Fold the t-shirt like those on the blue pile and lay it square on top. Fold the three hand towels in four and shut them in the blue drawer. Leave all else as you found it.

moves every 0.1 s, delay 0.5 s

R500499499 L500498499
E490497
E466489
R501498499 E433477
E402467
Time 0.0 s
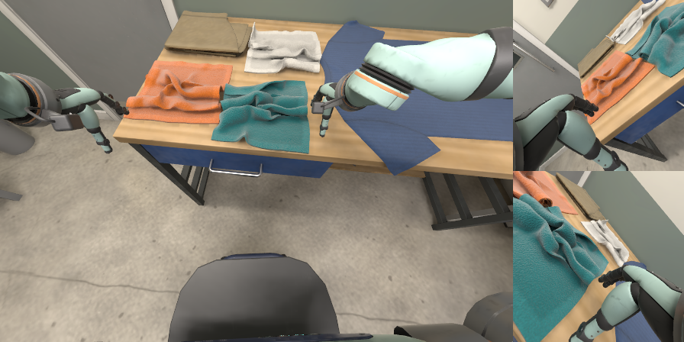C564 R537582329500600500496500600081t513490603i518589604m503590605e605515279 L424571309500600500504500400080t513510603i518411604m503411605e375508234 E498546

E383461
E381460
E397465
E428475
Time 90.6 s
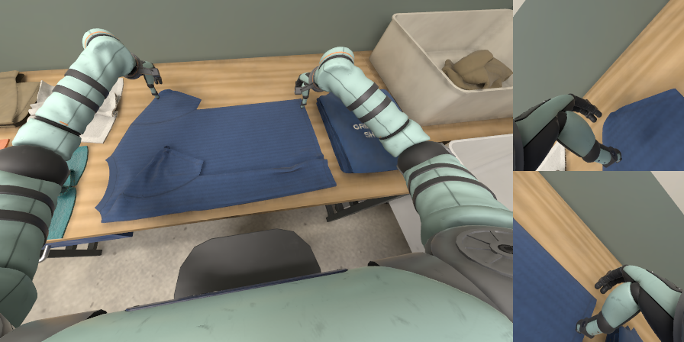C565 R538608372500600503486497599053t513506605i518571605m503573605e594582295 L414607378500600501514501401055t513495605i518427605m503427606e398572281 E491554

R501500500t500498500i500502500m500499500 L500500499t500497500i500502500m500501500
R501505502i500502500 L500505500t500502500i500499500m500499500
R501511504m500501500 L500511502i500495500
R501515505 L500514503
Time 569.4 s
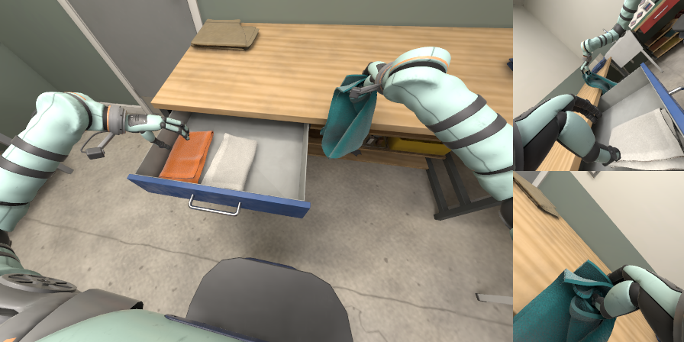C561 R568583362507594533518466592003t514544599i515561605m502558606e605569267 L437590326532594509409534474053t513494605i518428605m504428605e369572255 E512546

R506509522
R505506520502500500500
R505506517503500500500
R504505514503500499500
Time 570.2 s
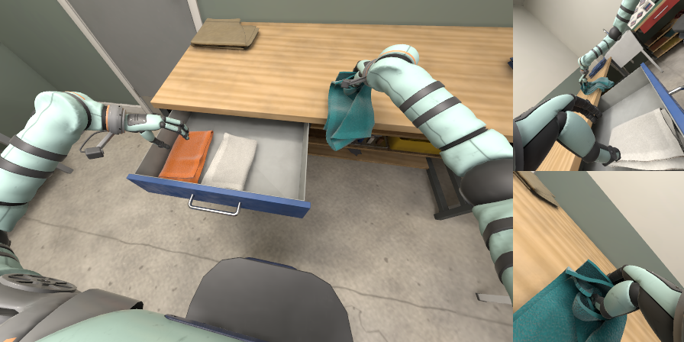C561 R572594383506595530518469593003t515544599i515561605m504558606e592567277 L437590326532594509409534474053t513494605i518428605m504428605e369572255 E512546

hold
hold
hold
hold
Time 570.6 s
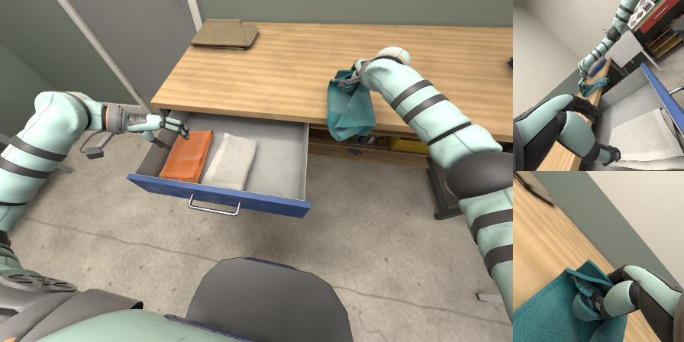C561 R573596389507594533518466592003t515544599i515561605m504558606e587566280 L437590326533594509409534474053t513494605i518428605m504428605e369572255 E512546

hold
R501499501499500500500
R501500504498500501500
R501500506498500501500
R502501506498500500500
R502500505498500500500
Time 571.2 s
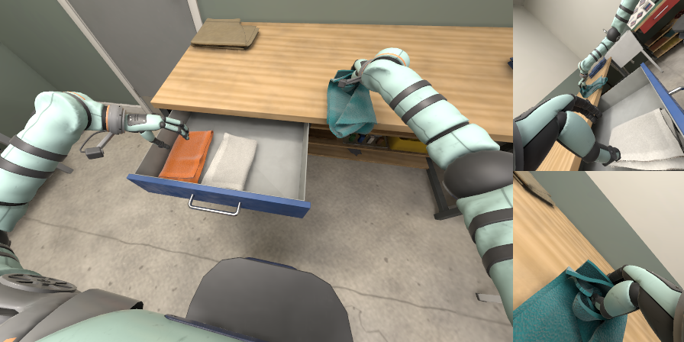C561 R573597389507594534518465592003t515544599i515561605m504558606e586566281 L437590326533594509409534474053t513494605i518428605m504428605e369572255 E512546

R502500504
R501499501500500501500
Rt503520488i501476492m500485494
R501498498500500500500t502518490i501478493m500486495
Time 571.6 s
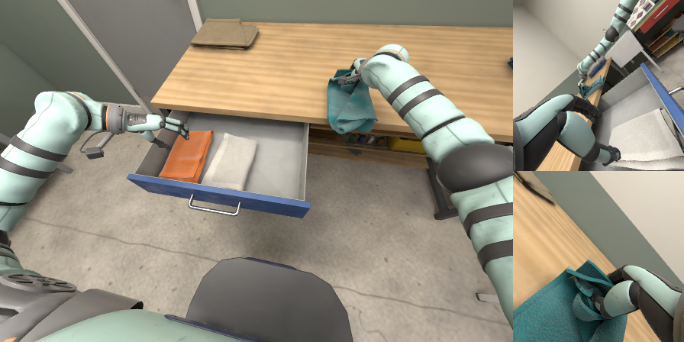C561 R574597392506595531518469593003t515544599i515561605m504558606e583564283 L437590326533594509409534474053t513494605i518428605m504428605e369572255 E512546

Rt502516491i501479493m500487495
R500497498t501508496i501483495m501489496
Rt499491503i502490498m501494498
R500497498500500500500t498479505i502495500m500498499
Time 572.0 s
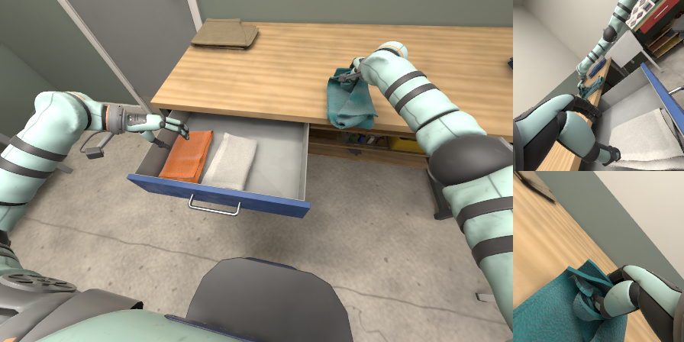C561 R574598394505595529518470594003t515544599i515561605m504558606e579562285 L437590326533594509409534474053t513494605i518428605m504428605e369572255 E512546

Rt497477505
Rt497480503
Rt498485502m500501500
Rt499485500i500504500m500505500
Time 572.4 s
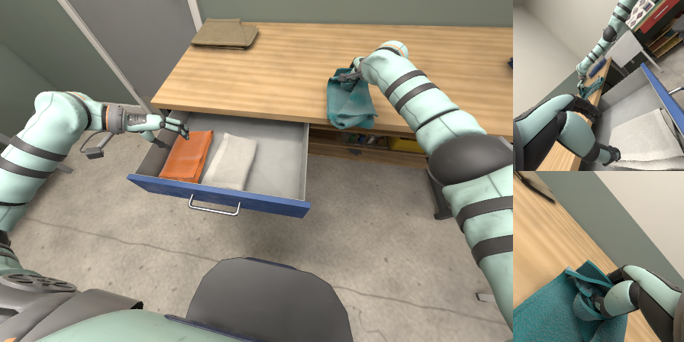C561 R574598394505596529518470594004t515544599i516561605m503559606e578561285 L437590326533594509409534474053t513494605i518428605m504428605e369572255 E512546

R501498498
Ri500504500
Rt500495499i500504500m500503500
Rt500495499i500505500m500505500
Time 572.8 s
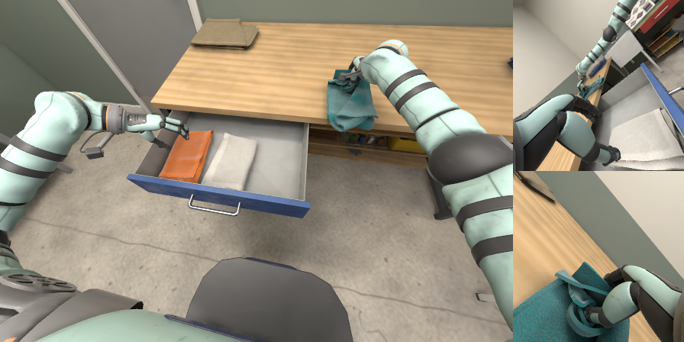C561 R574598394505596529518471594023t513521604i518556605m503557605e578561285 L437590326533594509409534474053t513494605i518428605m504428605e369572255 E512546

hold
Rt501498500i500503500
Rt501496500i500505500m500505500
R500497498i500505500
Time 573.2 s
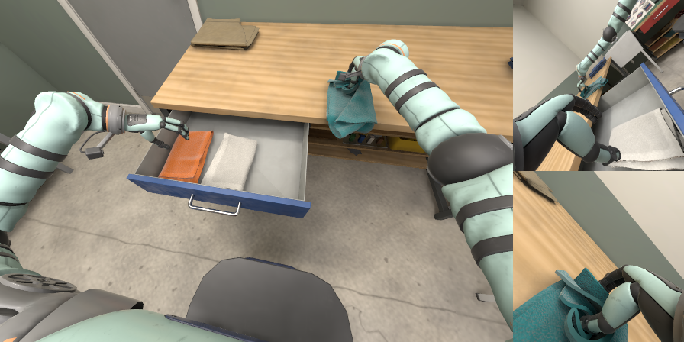C561 R574597394505596529518471594039t512510604i518560605m503561605e578561286 L437590326533594509409534474053t513494605i518428605m504428605e369572255 E512546

Ri500505500m500504500
Rt500496501i500504500m500504500
Ri500503500
Rt500498501
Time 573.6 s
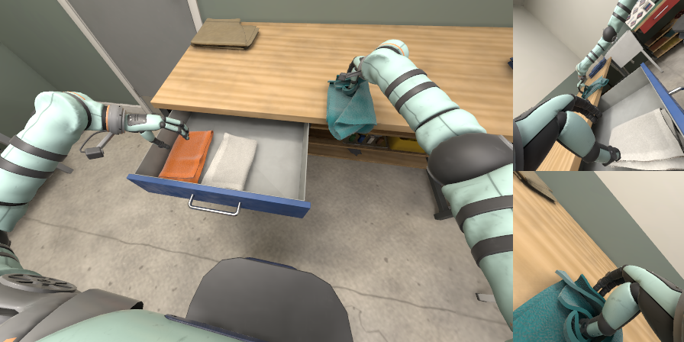C561 R574597394505596529518471594046t512507604i518565605m503566605e578561286 L437590326533594509409534474053t513494605i518428605m504428605e369572255 E512546

Rt501500500
Rt501508501i500495500m500497500
R501498498t501522499i499486499m500492499
Rt502534495i499479497m501488498
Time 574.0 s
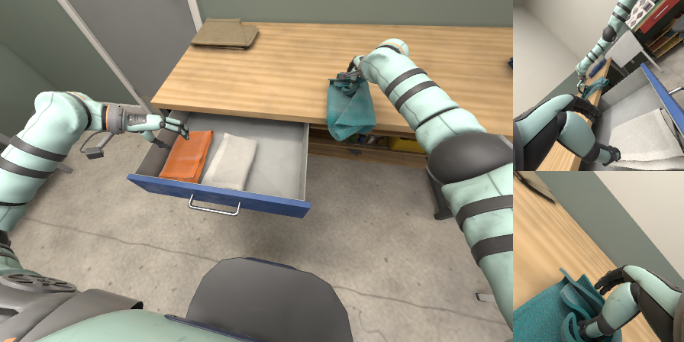C561 R574597394505596529518471594055t513503604i518571605m503571605e578561286 L437590326533594509409534474053t513494605i518428605m504428605e369572255 E512546

Rt501528494i499482497m501489498
Rt501516495i500487497m500488498
Rt500502499i500494499m500491500
R501498497t499497501i500497500m500494501
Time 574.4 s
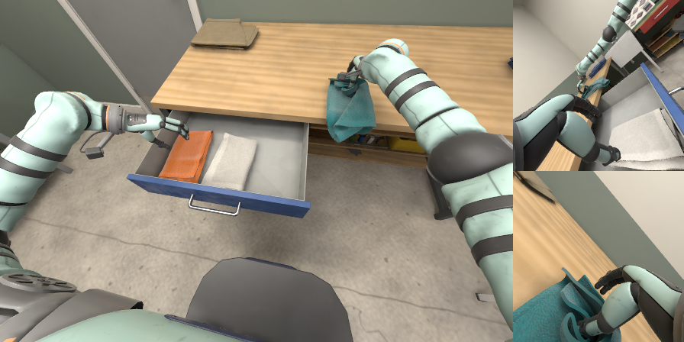C561 R574597394505596529518471594053t513505605i518570606m503571605e578561286 L437590326533594509409534474053t513494605i518428605m504428605e369572255 E512546

R500498496t499496501
Rt499496502i500499501
Rt499497501
Rt499498501
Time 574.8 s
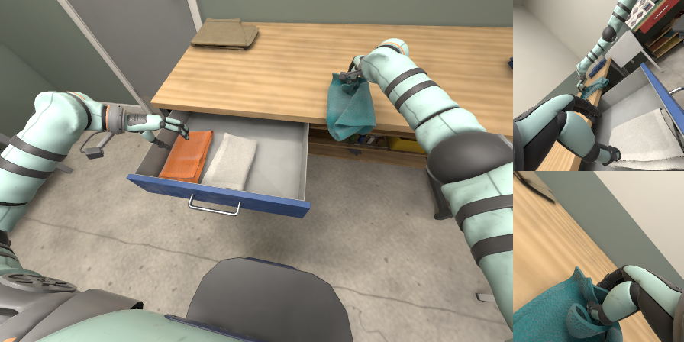C561 R574597394505596529518471594011t515531601i517553603m504557603e577560286 L437590326533594509409534474053t513494605i518428605m504428605e369572255 E512546

Rm500499500
hold
Rt499499500i501500500
R501497498
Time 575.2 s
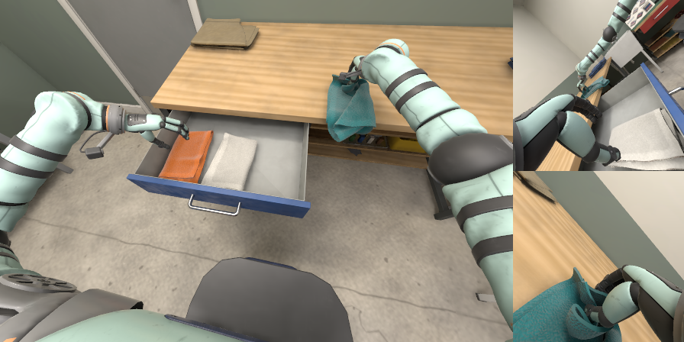C561 R574597394506596529518471594014t514526603i517552604m504553604e578561285 L437590326533594509409534474053t513494605i518428605m504428605e369572255 E512546

R501494500
R502490502
R503487503499500500500
R503483503
R504481501499500500500
R506479497t500500501i500503501m500502501
R507479491499500501500t500494501i500510501m500509501
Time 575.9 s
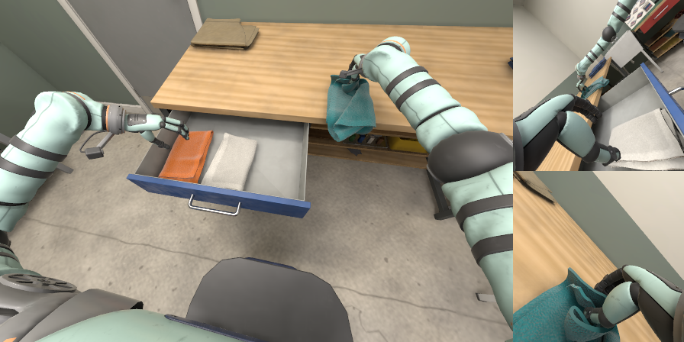C561 R574596395505596529518471594016t513523604i518552605m504552604e577560286 L437590326533594509409534474053t513494605i518428605m504428605e369572255 E512546

R508480486t500489501i500515501m500514501
R508481483499500500500t500484500i500518500m500518500
R507482481498500500500
R507485479e523501489
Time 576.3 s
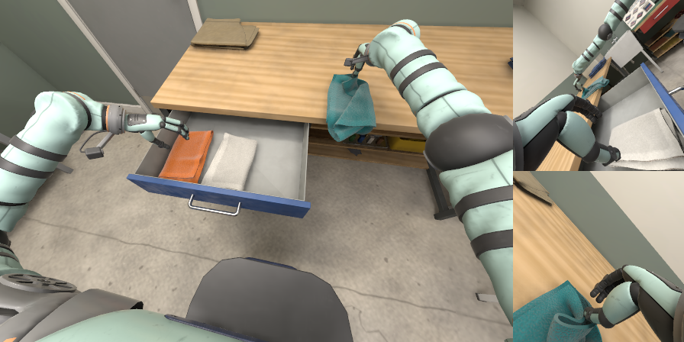C561 R576589397505596527518472594016t512523604i518552605m504552604e573554288 L437590326533594509409534474053t513494605i518428605m504428605e369572254 E512546

R507488478
R507490477499500501500
R507493477498500501500
R506495478
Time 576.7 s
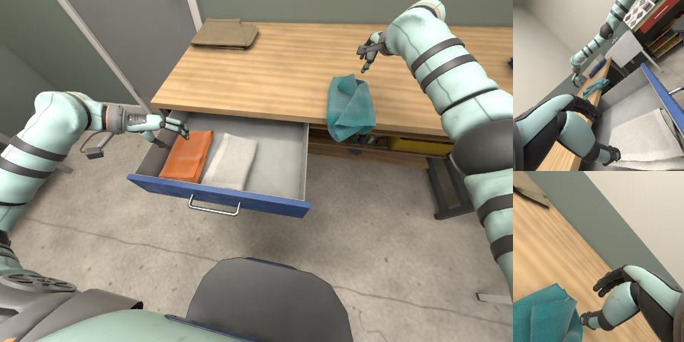C561 R579581392505597526518474595043t512512605i518568606m504568605e582554285 L437590326533594509409534475053t513494605i518428605m504428605e369572255 E512546

R505497478498500501500
R506499477
R505500477498500500500
R505501478
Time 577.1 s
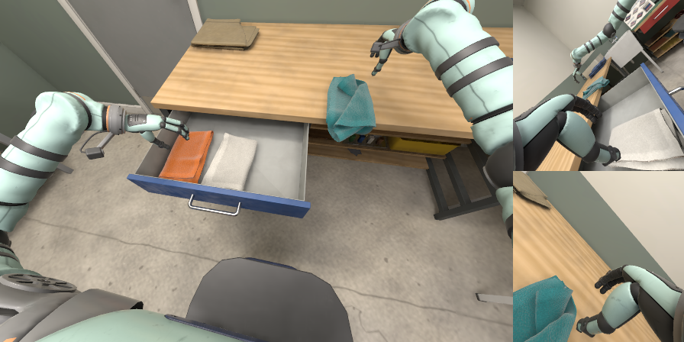C561 R582576382504597524519475595053t512506605i518572606m504572605e593556280 L437590326533594509409534475053t513494605i518428605m504428605e369572255 E512546

R505502478499500501500
R504503480498500501500
R503503483
R502501487
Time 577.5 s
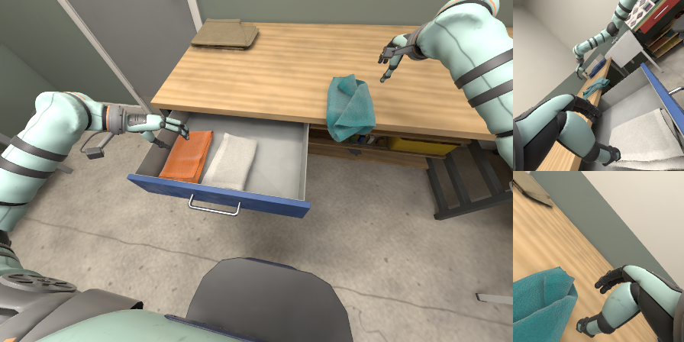C561 R584576373504597522519477596054t512506605i518572606m504572605e601558273 L437590326533594509409534475053t513494605i518428605m504428605e369572255 E512546

R502501490
hold
hold
hold
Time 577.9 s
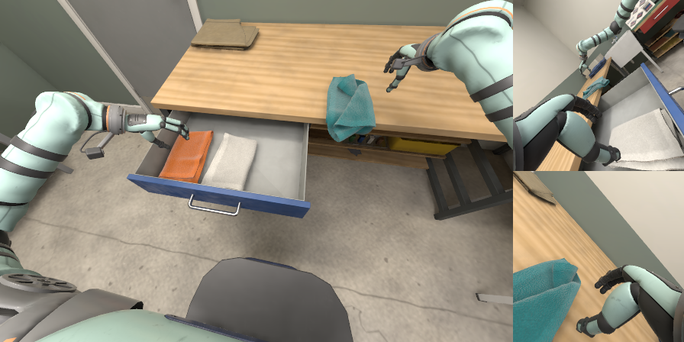C561 R586578364504598520519479596054t512506605i518572606m504572605e608560267 L437590326533594509409534475053t513494605i518428605m504428605e369572255 E512546

hold
hold
R500498500
hold
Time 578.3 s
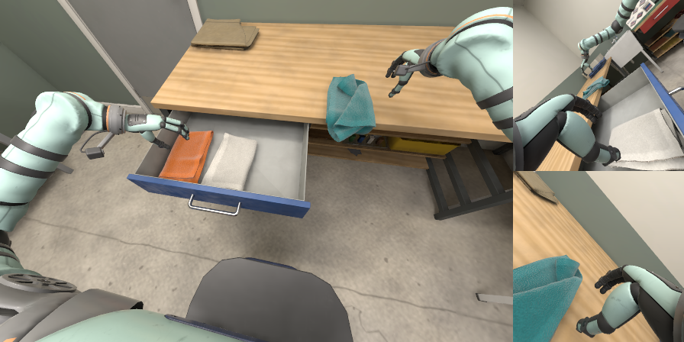C561 R586578361504598520519480596054t512506605i518572606m504572605e610560264 L437590326533594509409534475053t513494605i518428605m504428605e369572255 E512546

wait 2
R500499498
R500499496 B502500500
R500498494 B505500500
R499499493 B507500500
R498500491 B509500500
R498499488 B511500499
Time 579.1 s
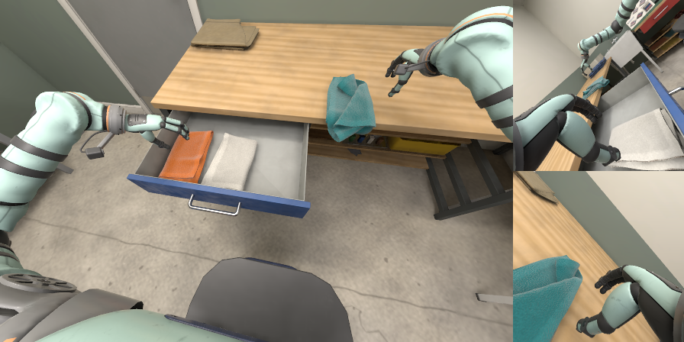C561 R586578361504598520519480596054t512506605i518572606m504572605e610560265 L437590326533594509409534475053t513494605i518428605m504428605e369572255 E512546

R498498487 B512500499
R497498486 B513500500
R496498485 B515500500
R497499485 B515500500
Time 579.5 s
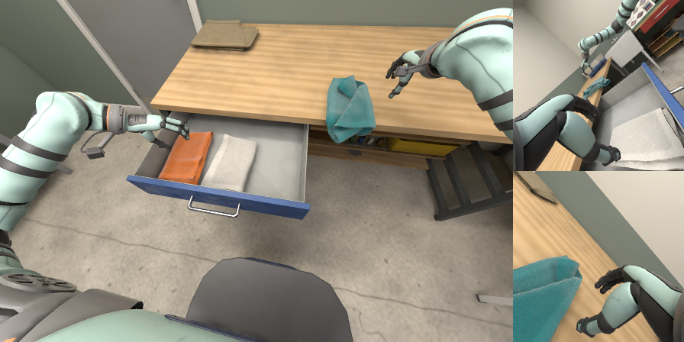C561 R586578360504598520519480596054t512506605i518572606m504572605e611561264 L437590326533594509409534475053t513494605i518428605m504428605e369572255 E512546

R497500485e507496492 B515500499
R497498484e507496492 B515500499
R497497484 B515500500
R497498485 B515500500
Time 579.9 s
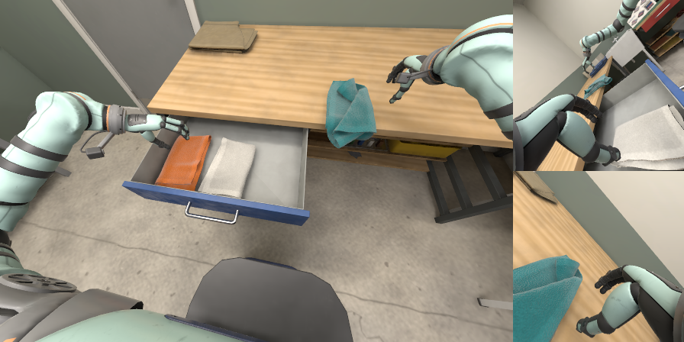C561 R585578354504598520519480596054t512506605i518572606m504572605e614561260 L437590326533594509409534475053t513494605i518428605m504428605e369572255 E512546

R497499486 B514500500
R498499488 B512500499
R498498489 B510500499
R498498490 B508500500
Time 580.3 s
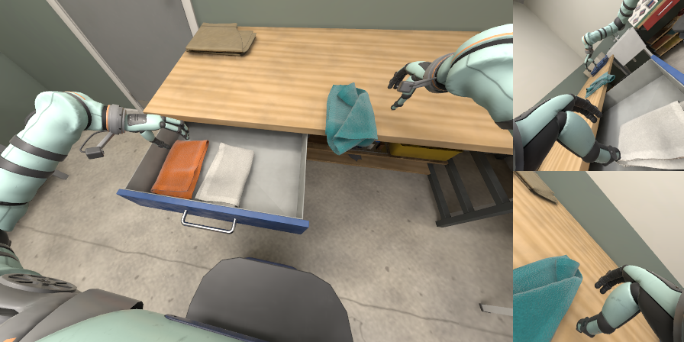C561 R583578348504598520519479596054t512506605i518572606m504572605e617559256 L437589326533594509409534474053t513494605i518428605m504428605e369572255 E512546

R498498492 B507500500
R499499494 B505500500
hold
R500498498
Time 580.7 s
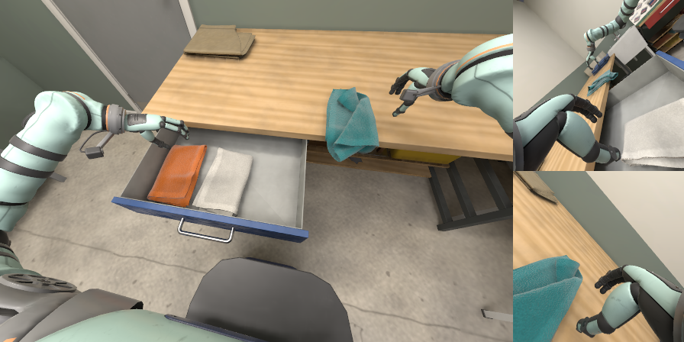C561 R582578342504598520519480596054t512506605i518572606m504572605e619559252 L437590326533594509409534474053t513494605i518428605m504428605e369572254 E512546

hold
hold
hold
hold
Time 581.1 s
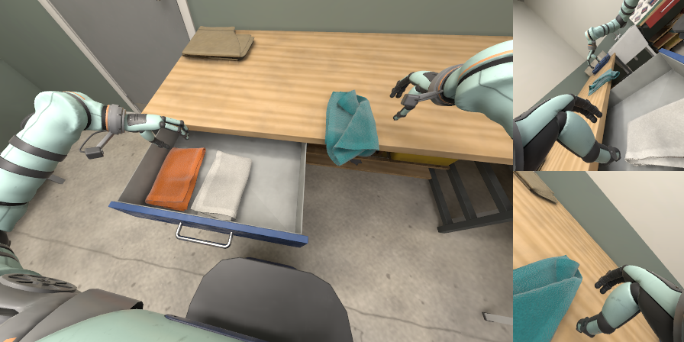C561 R581578339504598520519480596054t512506605i518572606m504572605e620558250 L437589326533594509409534474053t513494605i518428605m504428605e369572255 E512546

R501500495502498500500
R502501490505495501500t500501500i500499500m500499500
R503502486507493501500t501506500i499497500m500498500
R503505483508491501500t500502500i500498500
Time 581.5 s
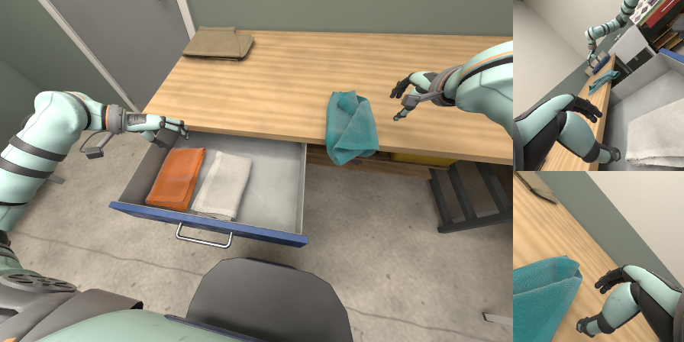C561 R581578339504598520519480596054t512506605i518572606m504572605e620558251 L437589326533594509409534475053t513494605i518428605m504428605e369572255 E512546

R504506482509489502500t501507500i500496500m500498500
R504506481510488502500t501513498i500492499m500495499
R503507481510489502500t500499500i500499500m500499500
R502509482510489502500t499497500i500501500m500499500
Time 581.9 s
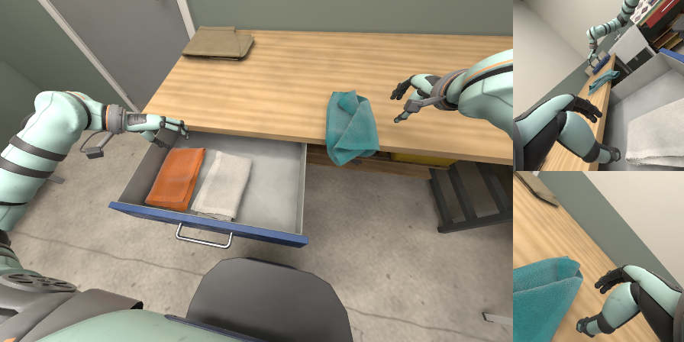C561 R581579337502597523515476596053t512506605i518572606m504572605e622559247 L437590326533594509409534474053t513494605i518428605m504428605e369572255 E512546

R502510484510488502500i500503500
R502510485510488502500t500498500i499500500m500499500
R501511485510489502500i500499500
R500513486510489502500t500501500i500498500m500498500
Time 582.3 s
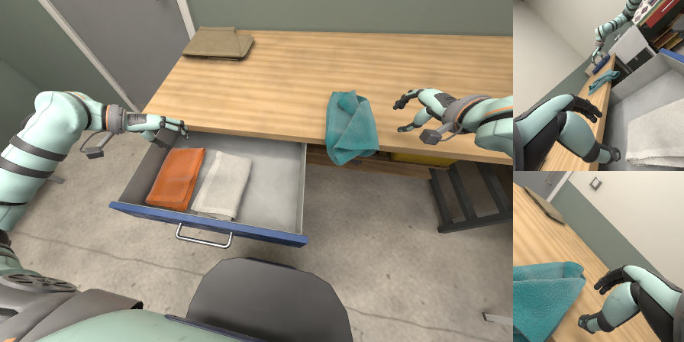C561 R583581330496593536501464593043t513513604i518568605m504570605e627560232 L437589326533594509409534475053t513494605i518428605m504428605e369572255 E512546

R500514487510489502500t500506500i500497500
R500514488510489502500t500502500i500498500m500498500
R499514489510489501500t500508500i500495500m500498500
R499513490509490501500t500499500i500499500m499500500
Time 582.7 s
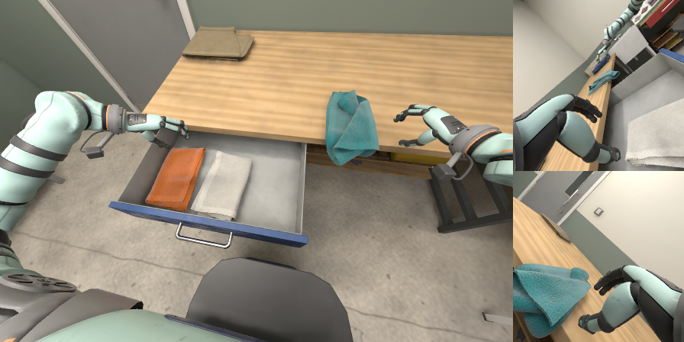C561 R583586324486586549486450585045t513511604i518568605m504569605e629561218 L437589326533594509409534475053t513494605i518428605m504428605e369572255 E512546

R500511492507492502500i500501500m500499500
R500507494505494502500i500502500
R499503496503496501500
hold
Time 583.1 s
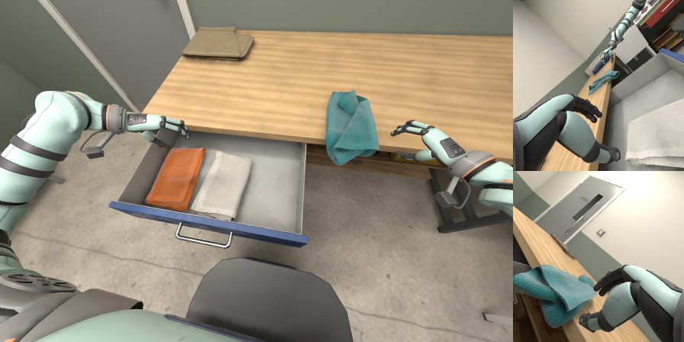C561 R583592319475578558474437573040t513514604i518566605m504567605e629563210 L437589326533594509409534475053t513494605i518428605m504428605e369572255 E512546

hold
hold
R499499501
R497500503
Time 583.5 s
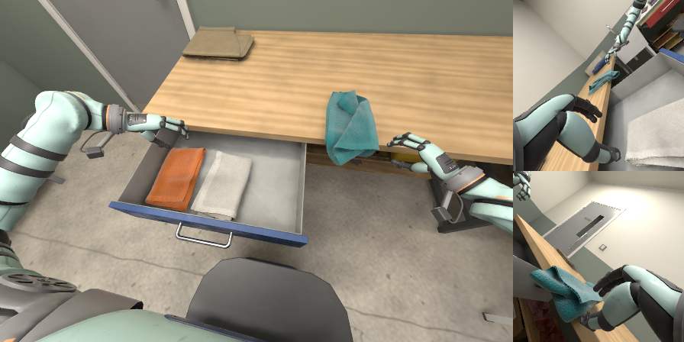C561 R583597315466570563467429562039t513514605i518565605m504566605e629563208 L437589326532594509409534475053t513494605i518428605m504428605e369572255 E512546

R496502504
R495503505
R494502506
R494501506
R494501506
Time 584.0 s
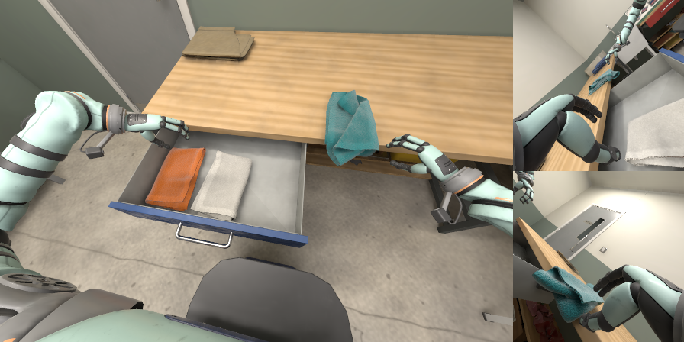C561 R582598316465569563466428561040t513513604i518565605m504565605e629563209 L437589326532594509409534475053t513494605i518428605m504428605e369572255 E512546

R494500507
R494500507
R494499508t500501500i500499500
R494499508
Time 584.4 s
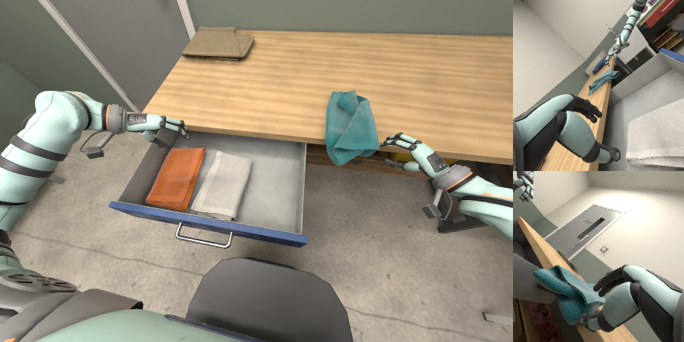C561 R580600318465569563466428561040t513513604i518565605m504565605e628566212 L437589326532594509409534474053t513494605i518428605m504428605e369572255 E512546

R494498508499501499500
R495496507
R495495506500500500500
R496495504
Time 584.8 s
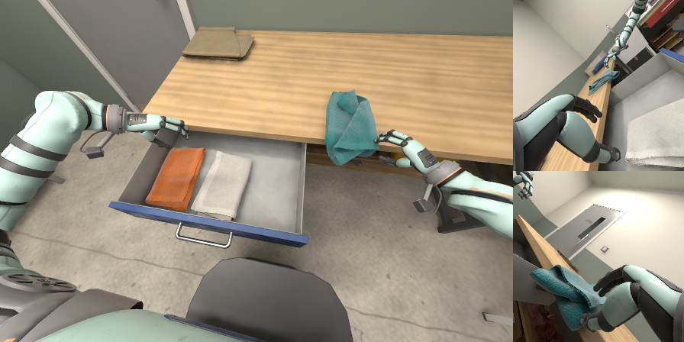C561 R578600322465569563466428561040t513513604i518565605m504565605e627569215 L437589326532594509409534474053t513494605i518428605m504428605e369572255 E512546

R498495502
R499496501
hold
hold
